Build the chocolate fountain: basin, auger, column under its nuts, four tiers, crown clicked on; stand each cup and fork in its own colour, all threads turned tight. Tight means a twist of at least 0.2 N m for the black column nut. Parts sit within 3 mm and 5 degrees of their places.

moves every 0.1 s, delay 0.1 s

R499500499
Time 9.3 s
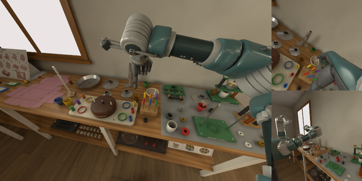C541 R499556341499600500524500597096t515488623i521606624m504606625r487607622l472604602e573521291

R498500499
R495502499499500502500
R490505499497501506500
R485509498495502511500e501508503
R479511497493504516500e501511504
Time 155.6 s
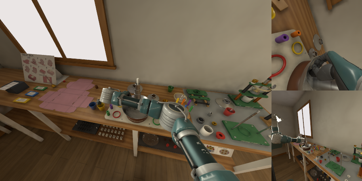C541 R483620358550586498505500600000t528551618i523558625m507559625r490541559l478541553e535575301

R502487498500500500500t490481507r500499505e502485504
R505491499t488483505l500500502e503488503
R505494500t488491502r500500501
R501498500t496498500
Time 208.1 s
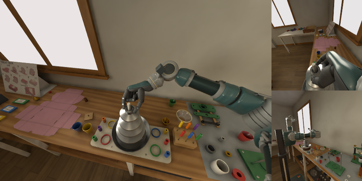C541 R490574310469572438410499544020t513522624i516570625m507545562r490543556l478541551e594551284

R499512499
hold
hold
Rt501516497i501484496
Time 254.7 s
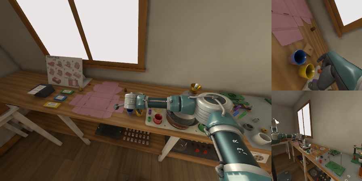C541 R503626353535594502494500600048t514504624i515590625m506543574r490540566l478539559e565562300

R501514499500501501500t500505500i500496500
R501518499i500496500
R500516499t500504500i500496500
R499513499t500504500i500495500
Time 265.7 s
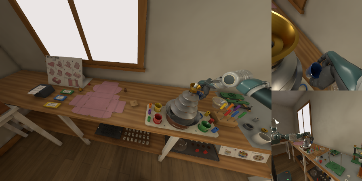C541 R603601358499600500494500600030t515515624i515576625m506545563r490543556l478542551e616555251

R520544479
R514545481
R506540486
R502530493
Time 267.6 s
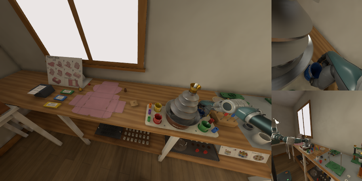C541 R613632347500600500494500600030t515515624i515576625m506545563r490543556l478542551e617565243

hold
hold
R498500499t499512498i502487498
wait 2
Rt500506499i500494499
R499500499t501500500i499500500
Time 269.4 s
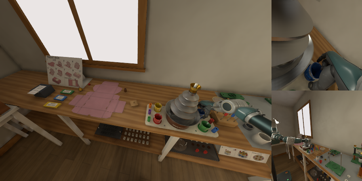C541 R613633347500600499494501600048t515503624i515589625m506544572r490541563l479539557e617565243

R499484499
R502476499r500499501
R506474500r500499501
R506481500
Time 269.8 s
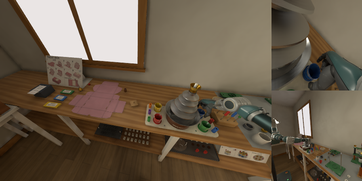C541 R614628347500600500494500600048t514503624i515589625m506543574r490541565l478539559e618563242

R503490500r500500501
hold
hold
hold
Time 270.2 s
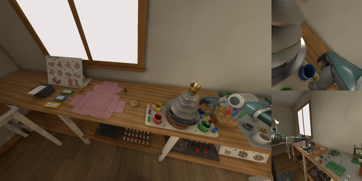C541 R616623348500600500494500600048t514503624i515589625m506543574r490541566l478539559e618562242

R507492500500502500500t500508501i500495500
R518484500500504500500t500513501i500489500
R529475501500507500500t500513500i500489500
R535471501500509500500t500509500i500489500
R538468502500510500500t500508500i500495500
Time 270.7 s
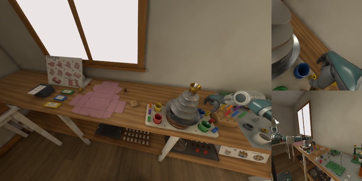C541 R623617348500600499499501600032t514514625i515580626m506543574r490541566l478539559e618561242

R539468502500510500500t500507500i500495500e498490508
R538468502500510500500t501502500i500495500e497489511
R536471501500509500500i500497500e497489514
R525488500500506500500t501505499i501493499m500500499r500500499l501500499
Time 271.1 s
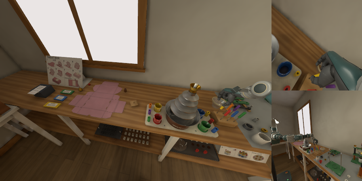C541 R639605349499600500514501599021t515522625i515573626m506543574r490541566l478539559e618557245

R513505500500503500500t500502500i500499500m500500501r500499500l501500500
R504510499t500503499i500496499m499500500
R500504499t500499500i500502500m500500501r500500501l500500501
Ri500501500
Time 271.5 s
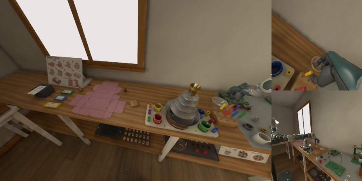C541 R646604349498600499519501598017t515524624i515569625m506543574r490540566l479539559e617556247

hold
hold
hold
R498507498500501499500t500504500i500496500
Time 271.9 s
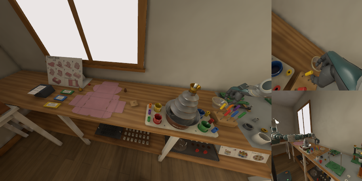C541 R647604349498600500519501598018t515524624i516570625m506543574r490540567l479539560e617556247

R498515498
R498520498t500504500i500496500
R498519499t500503500i500496500
R498514499t500503500i500496500
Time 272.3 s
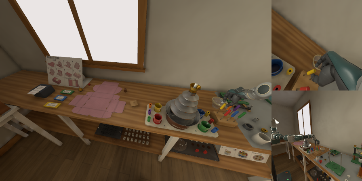C541 R646610349499600499520501598012t515528624i516566625m506543574r490540567l479539560e617558247

R498509499t500503500i500496500
Rt500503500i500496500
Rt499503500i500495500
Rt499503500i500495500
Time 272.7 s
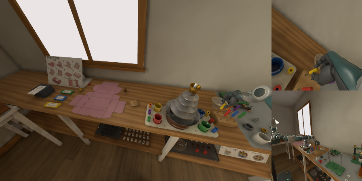C541 R646614349499600499520501598006t516531624i516561625m506543574r490540567l479539560e617560247

Rt499504500i500495500
Rt500502500
Rt501503499i501496498m500500499r500500499l500500499
Rt501508498i501492497m500500497r500500497l500500497
Rt501510497i501491496l501500497
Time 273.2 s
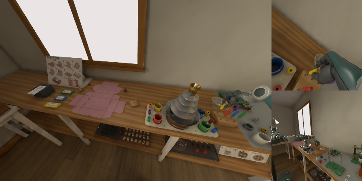C541 R646614349499600499520501598003t515533625i516557626m506543574r490540566l479539560e617560247

R498498499t501511497i502490497m500500497r500500497
R498490499m500500497r500500497l501501497
R499480499m500500497
R499473499i501489496m500500497r500500497l500500498
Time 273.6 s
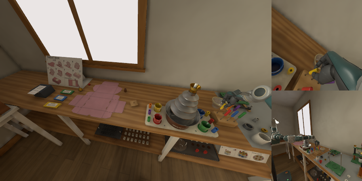C541 R646613349499600499520501598001t515534624i516557625m507544571r490540563l479539556e617559247

R496472498t501511496m500500497r500500497l500500498
R485472498m500500497l500500498
R472474497m500500497r500501497l500501498
R462478496e504490490
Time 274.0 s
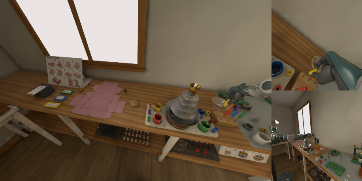C541 R643601349499600499520501598001t515534624i516556625m507544566r490540559l479540553e618555244

R459483496t502511497m500500497l500501499
R469495497
R482506498m500501498r500501499l500501499
R493509498
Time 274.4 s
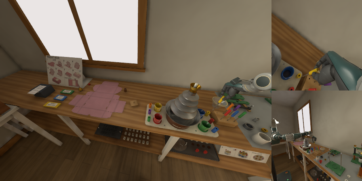C541 R630595348500600500520500598001t515534624i516556625m507544564r490541557l478541552e619553242

R497506499
R498503499r499501499
R498502499
hold
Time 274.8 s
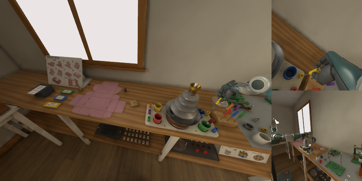C541 R629598348499600499520501598002t515534624i516556625m507545563r490542556l478542551e619554241

hold
hold
R498505499503500498500
R498510499505500497500
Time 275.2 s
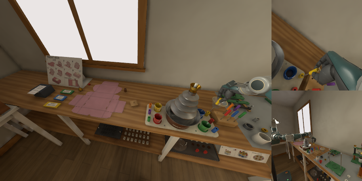C541 R629599348499600500520500598002t515534624i516556625m507545563r490542556l478542551e619554241

R498512499504500498500
R498512499
R498515500
R498518499
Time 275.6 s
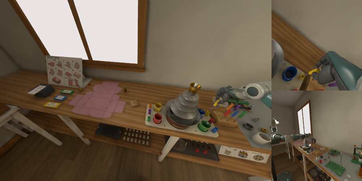C541 R629604348502600504520496598002t515534624i516556625m507545563r490542556l478542551e619555239

R498518499
R499518499
R499511499
hold
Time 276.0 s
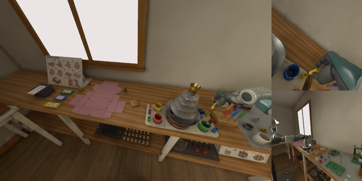C541 R629612348502600504520496598002t515534624i516556625m507545563r490542556l478542551e619558239

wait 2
Rt501509498i501492498r500501500
Rt500503499i500497499r500501500
Rt500499500i500501500r500499500
Rt500498500r500499500
